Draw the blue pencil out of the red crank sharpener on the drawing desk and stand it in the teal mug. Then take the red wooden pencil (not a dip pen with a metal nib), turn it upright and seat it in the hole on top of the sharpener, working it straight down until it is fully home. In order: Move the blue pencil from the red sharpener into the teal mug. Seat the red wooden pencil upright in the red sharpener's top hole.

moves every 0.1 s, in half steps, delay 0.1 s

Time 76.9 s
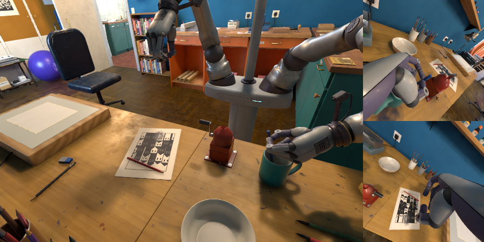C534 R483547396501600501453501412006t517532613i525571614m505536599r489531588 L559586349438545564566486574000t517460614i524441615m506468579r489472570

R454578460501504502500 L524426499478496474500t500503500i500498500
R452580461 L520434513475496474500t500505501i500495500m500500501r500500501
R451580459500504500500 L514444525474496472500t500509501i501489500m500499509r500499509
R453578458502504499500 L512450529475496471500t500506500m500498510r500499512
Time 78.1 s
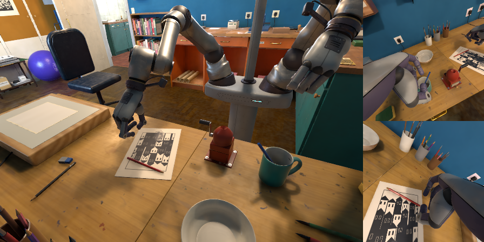C534 R454598371503600505447505415006t517532613i525571614m506536599r489531588 L570553361477595521550493586006t517469613i525429614m506464598r489469588

R476584478501502502500 L511456527475494474500
R487574487 L509462521479494479500
R496558495500502500500 L507470515485496484500
R497530500 L505484509493500491500
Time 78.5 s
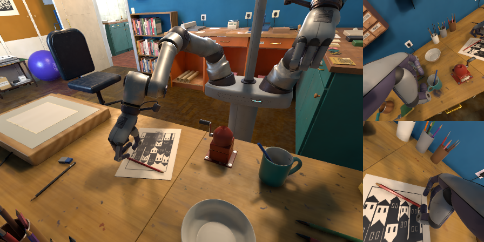C534 R448617366503600506446506416006t517532613i525571614m505536599r489531588 L573543367496600502546500589006t517469613i525429614m506464598r489470588

R500510500 L502496503498500497500
hold
hold
hold
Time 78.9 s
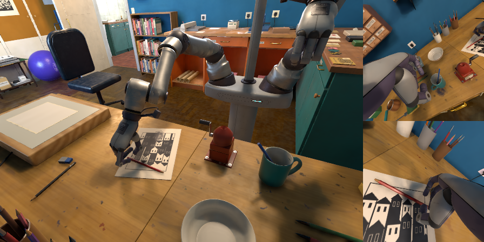C534 R448620366503600506445506417006t517532613i525571614m506536599r489531588 L574542368499600500545501589006t517469613i525429614m506464598r489470588

hold
R500502500t500501500i500499500
R500506500500498500500t500503499i500497499m500499498r500499498
R501510502t500501500i500499500m500500499r500499500
R501512502500498500500t500502499i500498499m500500498r500499499
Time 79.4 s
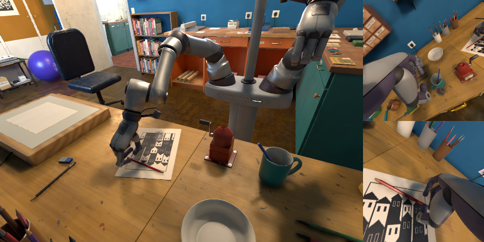C534 R448621366503600505446506416003t517533613i525569614m505536598r489531587 L574542367499600500545501589006t517469613i525429614m506464598r489470588

R500512500t500499500i500500501m500501501r500500501
R500512500t500501499i500498499m500500499r500500499
R500510500t500503499i500496498m500498495r500499496
R500512500t500499500i500499500m500500501r500501501
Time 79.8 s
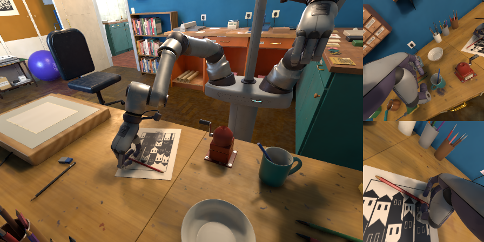C534 R449623366503600506447506416002t517534612i525568614m505536597r489530587 L574542367499600500545501589006t517469613i525429614m506464598r489470588

R500512500t500500501i500501501r500501502
R500512500
R500512500
R500500500i500502502
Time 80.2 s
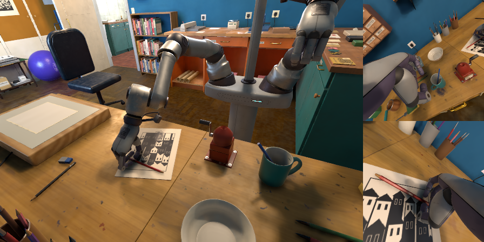C534 R448625366503600505447506416000t517534613i525566612m505536598r489531588 L574542367499600500545501589006t517469613i525429614m506464598r489470588

hold
Ri500503503
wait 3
Rt500502500i500500502
R500504503t500505500i500496501
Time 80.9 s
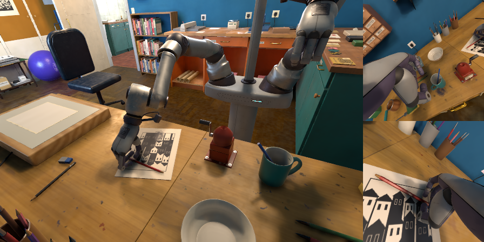C534 R448625366503600505447506416000t517535613i525567614m506536599r489531588 L574542367499600500545501589006t517469613i525429614m505464598r489470588

R500506503i500495500
R501508502501500502500i500495500
Rt500502500i500496500
R501504502i500496501
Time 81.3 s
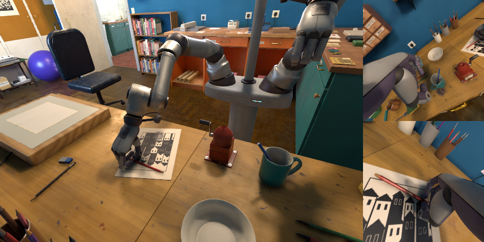C534 R448625366502600505447506416000t517539613i524561613m505536599r489531588 L574542367499600500545501589006t517469613i525429614m506464598r489470588

R500502500t500502500i500496501
Rt500499500i500501501
Rt500501498i500500499m500499498r500499498
Rm500498495r500498495
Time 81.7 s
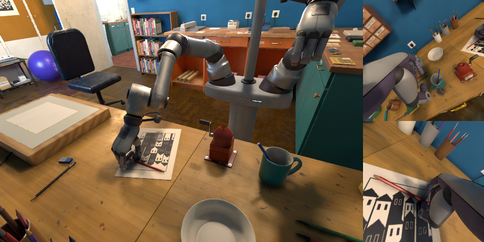C534 R448625366502600505447506416000t517540613i524559613m506536599r489531588 L574542367499600500545501589006t517469613i525429614m506464598r489470588

R500500500t501503498i500498499
R501488502m500498495r500499495
R506470501500498503500t501503499i500497499m500498495r500499496
R516442501500494513500t500503499i500496499m500498495r500499496
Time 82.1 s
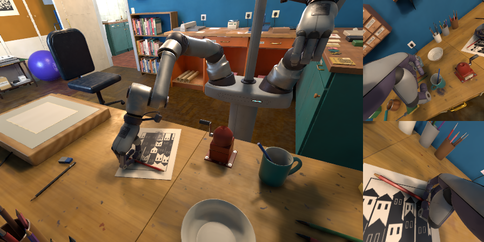C534 R449622367501600505447505415000t518541612i524559613m506534592r489529582 L574542367499600500545501589006t517469613i525429614m506464598r489470588

R528420501500492523500t500504498i500495498m500499495r500499496
R543406500499488528500t500505498m500499496r500500496
R548406501500486533500t500506497i499495497m500500496r500500496
R550406502498486534500t501507496i500495497m500500496r500500496
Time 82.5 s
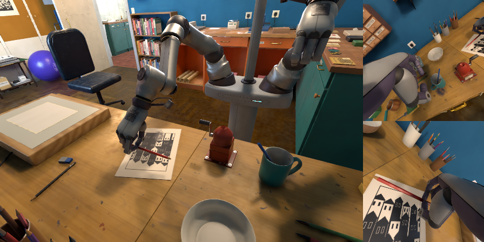C534 R457603367481598505455495411000t517541613i524557613m506532586r489528577 L574542367499600500545501589006t517469613i525429614m505464598r489470588

R550406502498484534500
R548406501500484533500t501508495i499494497m500500496r500500496
R551408501500486533500
R560422502500486533500t501509495m500500496r500500497
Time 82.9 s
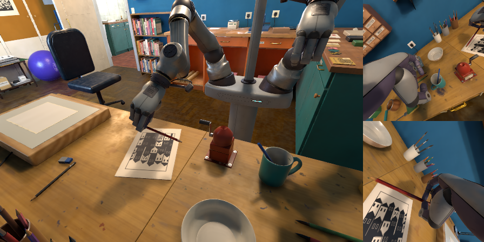C534 R467582367456590500468484407000t517541614i524557613m505532582r489528572 L574542367499600500545501589006t517469613i525429614m505464598r489470588

R570436502501486534500
R574448501501486534500
R577454501500486533500
R578458503500486533500
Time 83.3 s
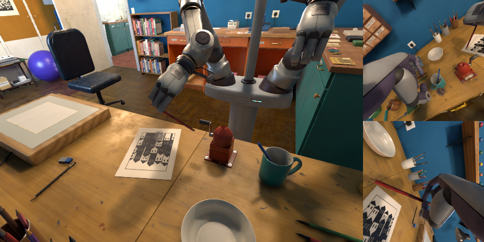C534 R480571367437577495482478404000t516541614i524557613m506532579r489528571 L574542367499600500545501589006t517469613i525429614m505464598r489470588

R579456504501486534500
R578458503501486534500
R580458502501486534500
R578458503500486533500
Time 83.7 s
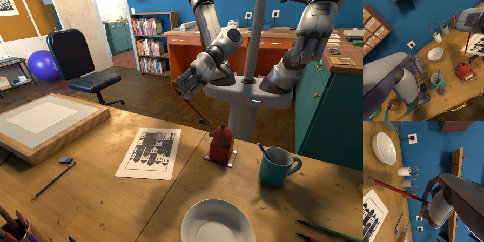C534 R498559367418556485501475403000t516541614i524557613m505532579r489528571 L574542367499600500545501589006t518469613i525429614m506464598r489470588

R576460504500486533500
R568470503500486536500
R562484502500486536500
R554498501500486533500
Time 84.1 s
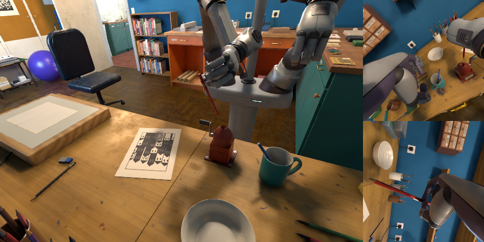C534 R514551368409533475518477404000t516541614i524557613m506532579r489528571 L574542367499600500545501589006t518469613i525429614m506464598r489470588

R550508502500486533500
R545512503500486533500
R542512503500488533500
R534510502499490528500
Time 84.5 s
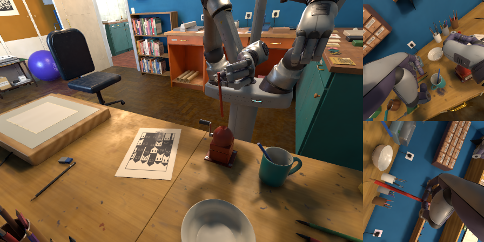C534 R524552368407510465533483407000t516541614i524557613m505532579r489528571 L574542367499600500545501589006t517469613i525429614m505464598r489470588

R528508501500492523500
R514504502
R503502500500498503500
hold
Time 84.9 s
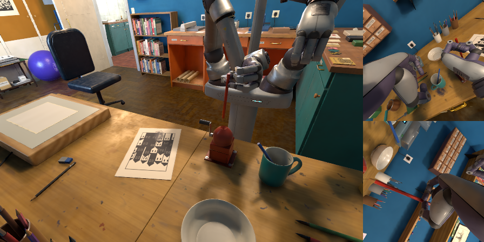C534 R528553368408500461538487409000t516541614i524557613m506532579r489528571 L574542367499600500545501589006t517469613i525429614m505464598r489470588

hold
R503512500494500499500t502509494m500499499
R503526500489500499500
R501530502492500499500
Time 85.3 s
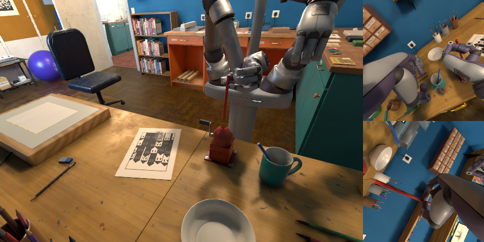C534 R528554368408500461539484409000t516541614i524557613m506532579r489528571 L574542367499600500545501589006t517469613i525429614m505464598r489470588

R501524502494500499500
R501522502
R500522500
R499520498
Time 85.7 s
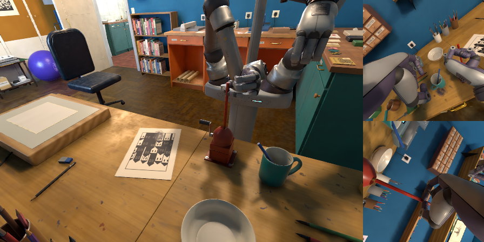C534 R528560368408499461539480410000t517541614i524557613m506532578r489528571 L574542367499600500545501589006t517469613i525429614m505464598r489470588

R499518498
R500510500
hold
hold
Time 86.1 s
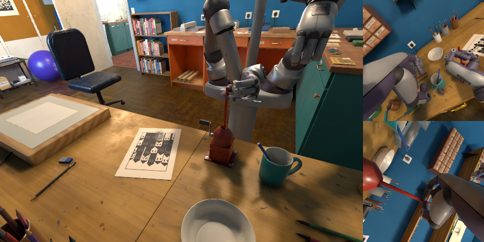C534 R528563368408499461538480410000t516541614i524557613m505532578r489528571 L574542367499600500545501589006t517469613i525429614m506464598r489470588

R500506500t503514490i499490494m500500502
R500510500t504520485i499485488
R500514500t504521484m500500501
R502518499t505522484i499484487
R502524499m500500499
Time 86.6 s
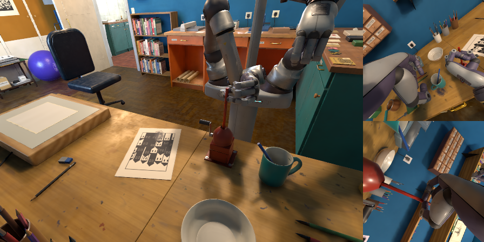C534 R528564368408499461538480410000t516541614i524556613m506532580r489528571 L574542367499600500545501589006t517469613i525429614m506464598r489470588

R500526500
R500528500
R500528500
R500528500
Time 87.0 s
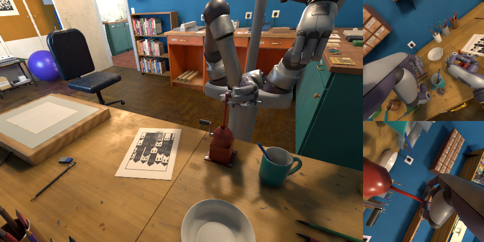C534 R528568368408499461539480410000t516542614i524556613m506532579r489528571 L574542367499600500545501589006t517469613i525429614m506464598r489470588

R500528500
R500526500
R500526500
R500526500t506520485i499483486
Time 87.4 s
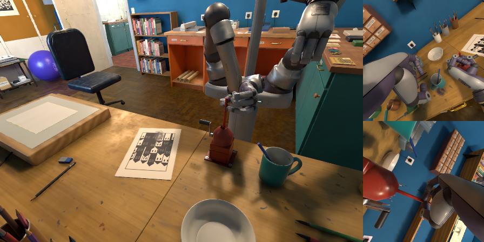C534 R528572368408498461538479410000t514542614i524556613m505532579r489528571 L574542368499600500545501589006t517469613i525429614m505464598r489470588

hold
hold
hold
R500512500
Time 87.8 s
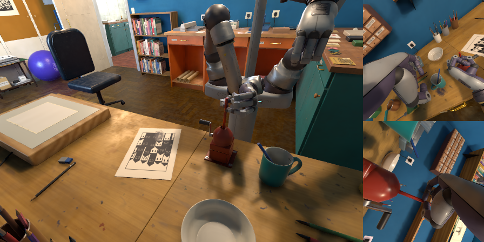C534 R528573368408499461538479410000t512542614i524556613m506532579r489528571 L574542368499600500545501589006t517469613i525429614m505464598r489470588

R500506500t506515489i499487490
R501504502t502506497i500496497
Rt500499500i500501500
Ri500502500
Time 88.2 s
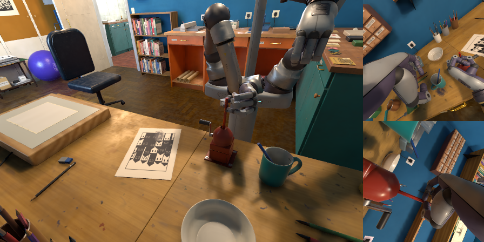C534 R528573368408499461538480410000t512542614i524556613m506532579r489528571 L574542367499600500545501589006t517469613i525429614m506464598r489470588

Rt500498500i500502500
Rt500497501i500502500
Rt501494500i501507500m500500503r500500503
Rt503496499m500502510r500501509
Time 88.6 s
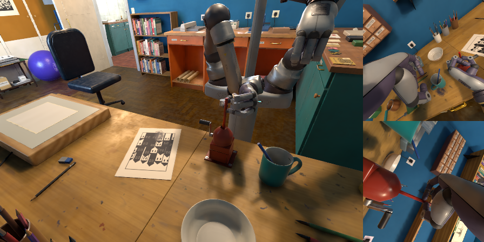C534 R528573368408499461538480410000t512538614i524560613m505532580r489528571 L574542367499600500545501589006t517469613i525429614m506464598r489470588

Rt504498499i501506501m500502510r500501512
Rm500503510r500502511
R503500500t502498500i500503501m500503510r500502508
R516496508t501495500i500505500m500503508r500501505
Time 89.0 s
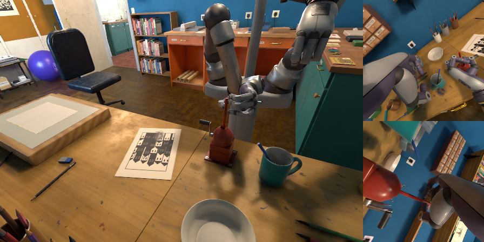C534 R528573368408499461538480410000t516536613i524566614m505534591r489529584 L574542367499600500545501589006t517469613i525429614m505464598r489470588

R534486514t501495500m500502506r500501503
R549466521
R556452523
R550450522r500500501
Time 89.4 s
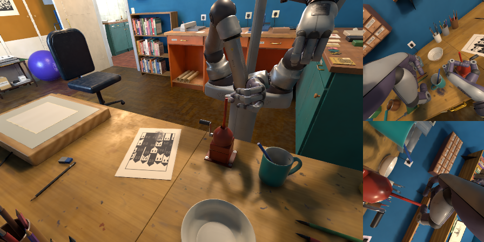C534 R536568371408499461539480410006t517531613i525570614m506536598r489531588 L574542367499600500545501589006t517469613i525429614m505464598r489470588

R538456516
R522474508
hold
R500500500
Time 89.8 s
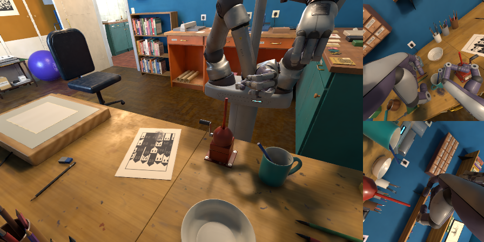C534 R543561374408499461539480410006t517531613i525571614m506536598r489531588 L574542367499600500545501589006t517469613i525429614m506464598r489470588

hold
hold
hold
hold
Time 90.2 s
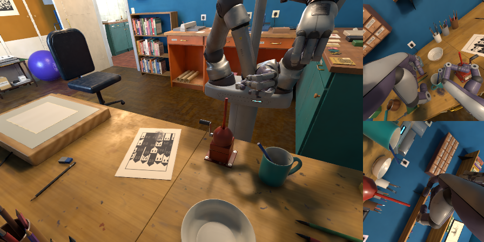C534 R543561374408499461538480410006t517531613i525571614m506536598r489531588 L574542367499600500545501589006t517469613i525429614m506464598r489470588

hold
hold
hold
hold
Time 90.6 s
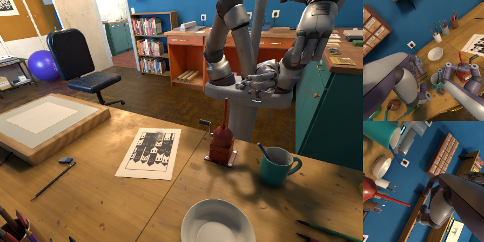C534 R543561374408499461538480410006t517531613i525571614m506536598r489531588 L574542367499600500545501589006t517469613i525429614m505464598r489470588

done
